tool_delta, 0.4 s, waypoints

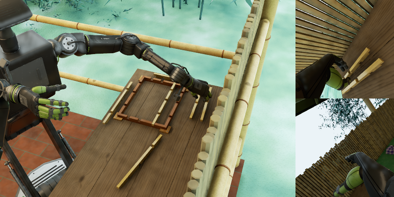R -282 701 809, 96 11 24, 26 -15 -96, 96, tips 15 -12 123, 21 106 124, 4 106 125, -13 107 122, -28 104 102. L 236 1144 1286, 14 88 45, -95 -1 32, 26, tips 15 -26 124, 24 -67 126, 7 -67 125, -10 -40 66, -21 -39 60. Base. Camera 1998, -2 66 75, 100 3 0

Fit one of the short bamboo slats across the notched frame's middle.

R500500499500500500500 L502468517501499500499t500500500i500499500m500500500r500500499l500500500 B500500500
